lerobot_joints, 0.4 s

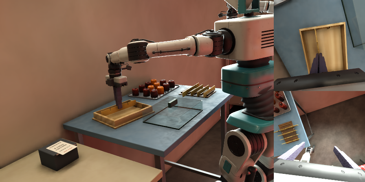R joints 119 54 -100 98 -71 101 -135, 447 -288 256, 0 0 -100, 0 -100 0, 128. L joints 96 76 -107 81 -87 80 -72, 438 535 50, 0 0 -100, -97 -23 0, 2. Torso joints 385. Base. Camera -806 1012 508, 87 -41 -28, -45 -89 -10
{"right_j1.pos": 118.5, "right_j2.pos": 54.2, "right_j3.pos": -99.6, "right_j4.pos": 98.4, "right_j5.pos": -71.5, "right_j6.pos": 101.0, "right_j7.pos": -135.3, "right_grip.pos": 100, "left_j1.pos": 96.2, "left_j2.pos": 75.9, "left_j3.pos": -107.2, "left_j4.pos": 81.0, "left_j5.pos": -87.0, "left_j6.pos": 79.5, "left_j7.pos": -71.9, "left_grip.pos": 1, "t1.pos": 385.2, "forward.pos": 0.0, "left.pos": 0.0, "turn_left.pos": 0.0}

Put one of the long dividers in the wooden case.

{"right_j1.pos": 118.5, "right_j2.pos": 54.2, "right_j3.pos": -99.6, "right_j4.pos": 98.4, "right_j5.pos": -71.5, "right_j6.pos": 101.0, "right_j7.pos": -135.2, "right_grip.pos": 100, "left_j1.pos": 94.8, "left_j2.pos": 75.6, "left_j3.pos": -107.5, "left_j4.pos": 80.6, "left_j5.pos": -86.9, "left_j6.pos": 77.8, "left_j7.pos": -72.0, "left_grip.pos": 0, "t1.pos": 385.2, "forward.pos": -0.2, "left.pos": 0.1, "turn_left.pos": 0.0}
